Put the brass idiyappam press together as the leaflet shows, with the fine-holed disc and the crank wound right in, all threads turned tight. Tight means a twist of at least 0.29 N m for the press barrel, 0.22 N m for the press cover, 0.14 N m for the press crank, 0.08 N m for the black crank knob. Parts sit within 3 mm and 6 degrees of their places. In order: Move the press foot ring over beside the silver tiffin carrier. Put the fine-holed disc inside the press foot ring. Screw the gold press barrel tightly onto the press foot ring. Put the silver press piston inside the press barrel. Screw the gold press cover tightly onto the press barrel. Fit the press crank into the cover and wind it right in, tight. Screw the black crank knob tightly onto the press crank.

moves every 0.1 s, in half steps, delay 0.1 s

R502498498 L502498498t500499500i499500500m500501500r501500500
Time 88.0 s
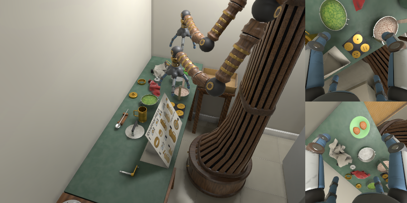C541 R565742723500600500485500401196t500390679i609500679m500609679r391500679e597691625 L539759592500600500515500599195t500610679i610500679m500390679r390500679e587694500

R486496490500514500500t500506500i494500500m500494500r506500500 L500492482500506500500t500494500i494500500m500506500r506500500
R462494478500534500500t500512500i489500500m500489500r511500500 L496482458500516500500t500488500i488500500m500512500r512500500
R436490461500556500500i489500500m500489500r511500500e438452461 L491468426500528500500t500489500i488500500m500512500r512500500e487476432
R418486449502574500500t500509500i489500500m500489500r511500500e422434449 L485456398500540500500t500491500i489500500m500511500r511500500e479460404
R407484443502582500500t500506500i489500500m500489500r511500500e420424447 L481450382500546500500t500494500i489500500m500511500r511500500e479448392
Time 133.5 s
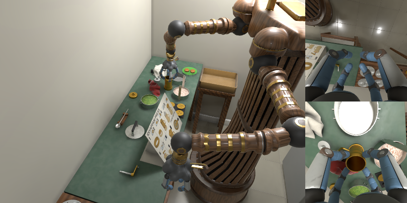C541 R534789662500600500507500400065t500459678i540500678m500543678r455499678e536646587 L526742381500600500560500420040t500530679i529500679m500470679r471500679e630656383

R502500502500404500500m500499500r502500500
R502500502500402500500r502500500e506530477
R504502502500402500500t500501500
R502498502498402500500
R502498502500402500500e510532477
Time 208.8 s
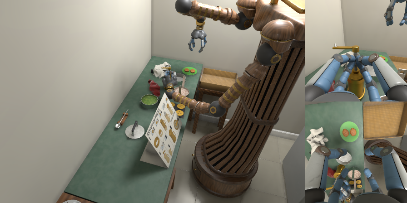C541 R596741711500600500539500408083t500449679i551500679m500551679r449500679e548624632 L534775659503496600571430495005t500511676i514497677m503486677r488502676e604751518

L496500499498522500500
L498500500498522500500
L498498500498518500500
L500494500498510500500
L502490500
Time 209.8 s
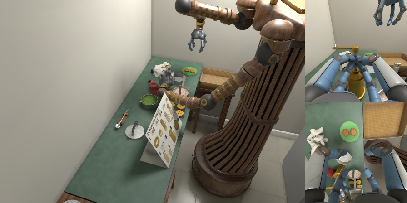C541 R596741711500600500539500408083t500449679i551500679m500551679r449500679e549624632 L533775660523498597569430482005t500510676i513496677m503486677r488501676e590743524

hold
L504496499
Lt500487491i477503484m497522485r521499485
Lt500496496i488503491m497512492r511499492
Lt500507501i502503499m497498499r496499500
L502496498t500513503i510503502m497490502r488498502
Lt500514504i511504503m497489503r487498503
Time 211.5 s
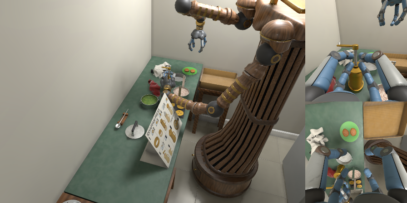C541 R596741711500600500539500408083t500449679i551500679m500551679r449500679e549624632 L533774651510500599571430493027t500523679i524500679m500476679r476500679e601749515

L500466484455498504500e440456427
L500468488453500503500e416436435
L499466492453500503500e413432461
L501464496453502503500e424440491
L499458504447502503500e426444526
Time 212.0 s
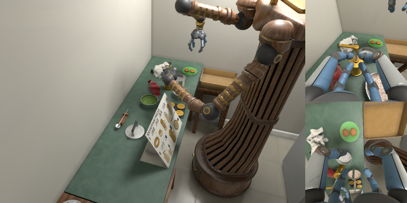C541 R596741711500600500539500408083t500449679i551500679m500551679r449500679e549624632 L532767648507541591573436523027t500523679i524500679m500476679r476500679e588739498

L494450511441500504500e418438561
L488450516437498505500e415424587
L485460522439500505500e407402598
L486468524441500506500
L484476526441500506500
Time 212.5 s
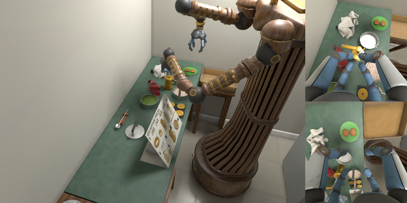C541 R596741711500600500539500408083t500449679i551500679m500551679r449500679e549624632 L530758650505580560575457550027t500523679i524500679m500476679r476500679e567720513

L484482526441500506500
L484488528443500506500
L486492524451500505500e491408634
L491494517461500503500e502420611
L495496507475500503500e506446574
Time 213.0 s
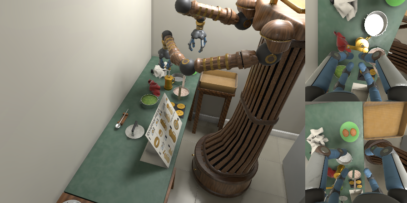C541 R596741711500600500539500408083t500449679i551500679m500551679r449500679e549624632 L524755657501600508576494564027t500523679i524500679m500476679r476500679e555691548

L498496502488500502500
hold
hold
hold
hold
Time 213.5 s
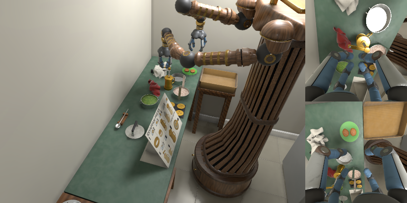C541 R596741711500600500539500408083t500449679i551500679m500551679r449500679e549624631 L523754657500600500576500565027t500523679i524500679m500476679r476500679e555684558

hold
L502498498
hold
L501498496
hold
hold
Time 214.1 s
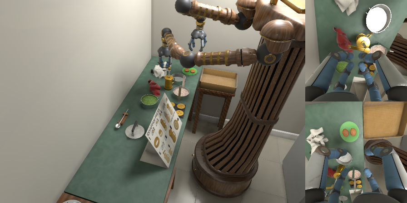C541 R596741711500600500539500408083t500449679i551500679m500551679r449500679e549624631 L523754657500600500576500565027t500523679i524500679m500476679r476500679e555684558

hold
Lt500499499
Lt500489498i501499503m499498503r499500503
Lt500471494i502498506m499496507r496498507
Lt500459488i507496509m499493508r493497508
Lt500460482i506496507m499494507r494497506
Lt500475486m500500503r500498502
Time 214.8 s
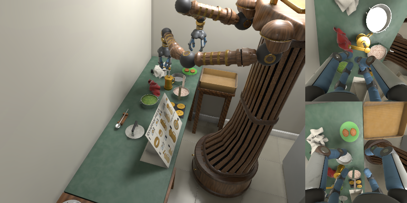C541 R596741711500600500539500408083t500449679i551500679m500551679r449500679e549624631 L523754657500600500576500565007t500498675i528498685m500471686r471498686e555684558

Lm500504500r504499500
Lt500495496i498499500m500502500r501500501
Lt500501501i493501494m500507495r503501496
Lt500506504i494503478m500505479r503502479
Lt500520513i497505456m501502456r499503455
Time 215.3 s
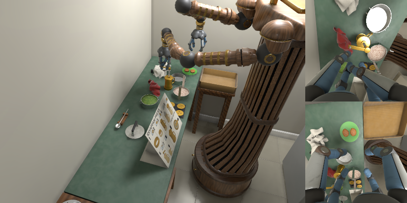C541 R596741711500600500539500408083t500449679i551500679m500551679r449500679e549624631 L523754657500600500576500565000t500475663i531495689m499468689r470496688e555684558

Li506504450m501495451r491503450
Lt500518513i513502468m501499457r487502465
Lt500513508i511501487
Lt500507504i506500497m500496494
Li504500496m500498498r498500499
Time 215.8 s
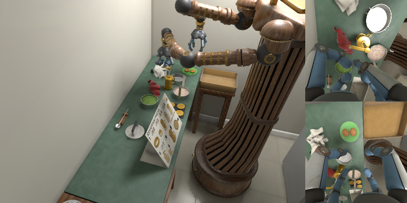C541 R596741711500600500539500408083t500449679i551500679m500551679r449500679e549624631 L523754657500600500576500565008t500495676i531500636m500468634r468500633e555684558

L502506498r499500499
L506528503
L507544507500502500500
L503540510500504502500
L498528512500504502500
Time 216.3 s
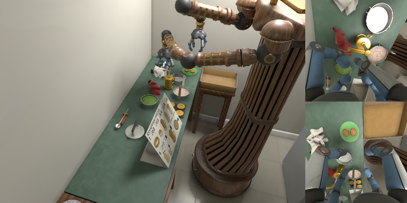C541 R596741711500600500539500408083t500449679i551500679m500551679r449500679e549624631 L524760658501600500577500564015t500500679i534500632m500466632r466500632e557686560

L498514516502504500500
L501502520502504500500
L502498527500504502500
L509498536500504502500
L522500544500504500500e527484554
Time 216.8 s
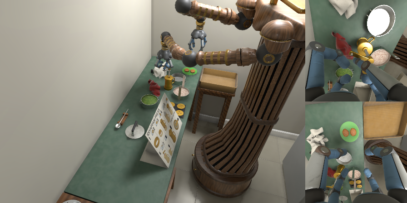C541 R596741711500600500539500408083t500449679i551500679m500551679r449500679e549624631 L523764664500600499579500561014t500499678i535500632m500466632r466500632e560686567

L540500546502504500500e523488548
L567500538502504502500t500502501e516502529
L587502516
L586502478500504500500
L569500443
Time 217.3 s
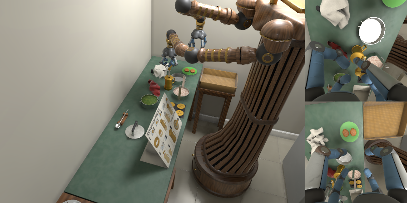C541 R596741711500600500539500408083t500449679i551500679m500551679r449500679e549624631 L536765675500600499581501558015t500500679i535500632m500466632r466500632e564686574

L540502419500504498500e471530419
L505504410500504498500e472522417
L465502418e476508430
L438502441498504498500t500499499
L419502476
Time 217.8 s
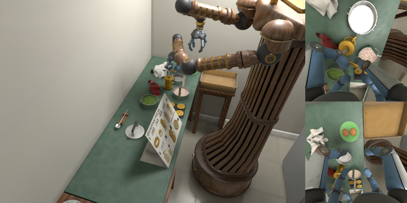C541 R596741711500600500539500408083t500449679i551500679m500551679r449500679e549624631 L542766656499600500583500556016t500502680i535500632m500466632r466500632e557694552

L415502512498504500500
L430502549t500498499
L461502573500504502500t500498499e532464604
L502500585502504502500e540468605
L537498578
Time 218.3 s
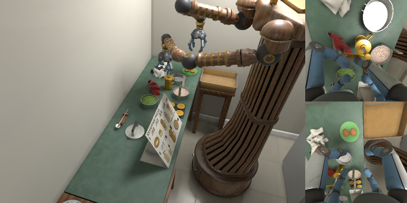C541 R596741711500600500539500408083t500449679i551500679m500551679r449500679e549624632 L524768662501600499585499552014t500500678i535500632m500466632r466500632e560688565

L571500553502504502500t500502501
L586502520
L586502480502504502500e486524460
L572502446t500501501
L542502421500504498500t500501501
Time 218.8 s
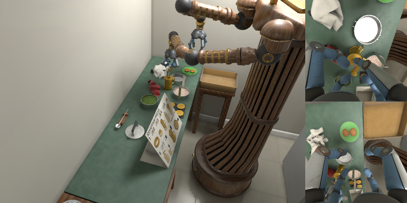C541 R596741711500600500539500408083t500449679i551500679m500551679r449500679e549624631 L540768672500600499587501550014t500500678i535500632m500466632r466500632e563689571

L507504412500504498500t500501501
L467504419498504498500
L438504439498504498500e482494459
L419502476498504498500t500499499e492480501
L415500512498504500500t500498499e504472543
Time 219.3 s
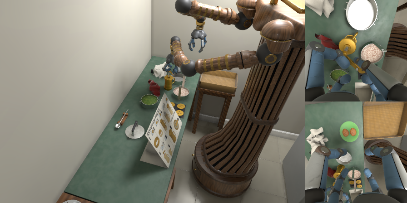C541 R596741711500600500539500408083t500449679i551500679m500551679r449500679e549624632 L538769653500600500589500546017t500502680i535500632m500466632r466500632e557694550

L434502549e520468584
L461500575500504502500t500498499e535466606
L500500585502504502500t500498499e543474607
L537500578502504502500
L571502555t500501501
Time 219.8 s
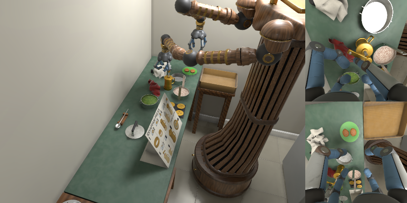C541 R596741711500600500539500408083t500449679i551500679m500551679r449500679e549624632 L524770667501600499590499543013t500499678i535500632m500466632r466500632e562686571

L588500523501504504500t500502501
L588502480502504502500e484526453
L572502446502504500500t500502501
L542502421500504498500
L511504413
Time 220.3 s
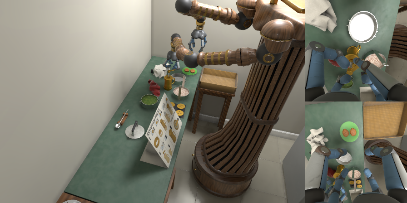C541 R596741711500600500539500408083t500449679i551500679m500551679r449500679e549624631 L544771669499600500592501540014t500500679i535500632m500466632r466500632e562691566

L477504422498504498500e477510432
L458502439498504498500t500501500e482498455
L454500465498504498500e491492478
L466500483t500500499
L481498491t500498499
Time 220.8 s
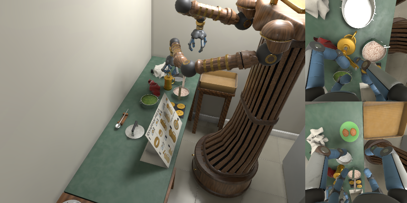C541 R596741711500600500539500408083t500449679i551500679m500551679r449500679e549624632 L538772652500600500593500536017t500502680i535500632m500466632r466500632e556695549

hold
Lt500498499
Lt500498499
L496498497t500498499
L482500501500502500500t500498499
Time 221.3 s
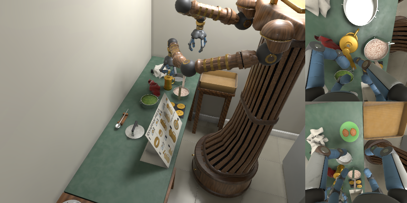C541 R596741711500600500539500408083t500449679i551500679m500551679r449500679e549624632 L536772651500600499593500536016t500501679i535500632m500466632r466500632e556694549

L465500507500504500500
L452500523502504502500t500498499
L451500545502504502500t500498499
L468500570
L494500584500504502500e545468611
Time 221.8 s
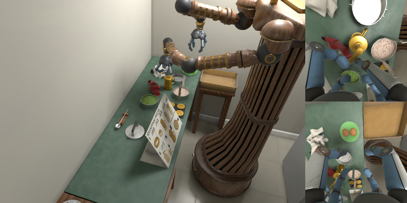C541 R596741711500600500539500408083t500449679i551500679m500551679r449500679e549624632 L525773656501600499594500534014t500500678i535500632m500466632r466500632e558691558

L533502580e545480593
L564500562502504502500t500501500e533496553
L585502524502504502500t500502501e508514503
L589502487502504502500t500503501e487526462
L576502448502504500500e473534432
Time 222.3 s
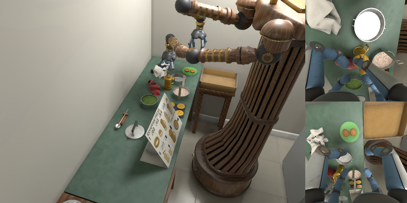C541 R596741711500600500539500408083t500449679i551500679m500551679r449500679e549624631 L535774674500600499595500530012t500498677i535500632m500466632r466500632e566688575

L549502424t500502502e470530417
L511504413500504498500t500500501e472524415
L474502417t500500501e476514426
L440502437498504498500t500502501e482500455
L422502467498504498500t500501500e491488493
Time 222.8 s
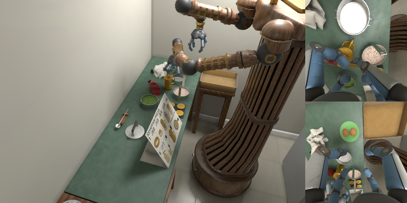C541 R596741711500600500539500408083t500449679i551500679m500551679r449500679e549624631 L543775656499600501596501527016t500501680i535500632m500466632r466500632e558695553

L416502506t500498499e504478539
L427502542500502500500t500500499
L456500570500504502500t500498499
L492500584500504502500t500498498
L533500581500504502500t500497498
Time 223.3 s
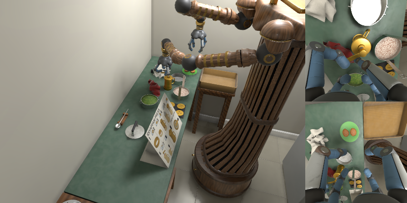C541 R596741711500600500539500408083t500449679i551500679m500551679r449500679e549624632 L524776661501600500597499524017t500502680i535500632m500466632r466500632e561690564

L564500562501504504500t500499499
L585502526501504504500e506510503
L589502488502504502500t500501501e485520462
L574502450502504500500t500501501e472528431
L551502425500504498500t500501501e470530417
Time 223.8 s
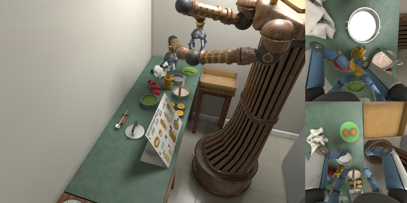C541 R596741711500600500539500408083t500449679i551500679m500551679r449500679e549624631 L540777673499600499598501520014t500499678i535500632m500466632r466500632e565691573

L513504411500504498500e470524413
L476502416t500501501e475514424
L443502435498502498500e483500453
L422502467498504498500e491486493
L416502506498504500500t500501500
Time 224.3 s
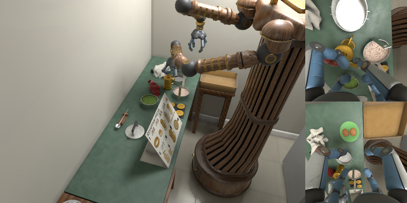C541 R596741711500600500539500408083t500449679i551500679m500551679r449500679e549624632 L539778653500600500599500517016t500502680i535500632m500466632r466500632e557696551

L427502542498504500500t500499499
L458500571500504502500t500499499
L492500586502504502500t500498498
L533502581t500498499
L564500560501504504500
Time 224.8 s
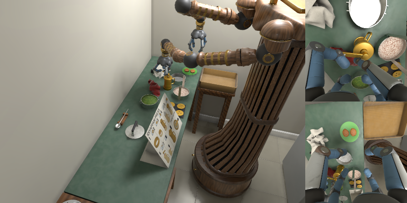C541 R596741711500600500539500408083t500449679i551500679m500551679r449500679e549624632 L524779666501600499599499513015t500501679i535500632m500466632r466500632e564690571

L585500526e505508505
L589502488502504502500e483516465
L576502450500504500500
L551504425500504498500t500501501
L513502413t500502501
